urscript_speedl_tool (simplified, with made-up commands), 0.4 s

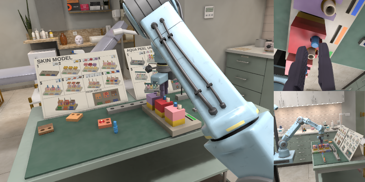R 98 285 751, 0 100 0, 58 0 81, 18. Camera 409, -2 34 94, 100 7 0

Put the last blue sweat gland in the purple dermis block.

speedl(in_tool([0.090, -0.179, -0.001, 0.00, 0.00, 0.07]), a=5)
rq_move(175)
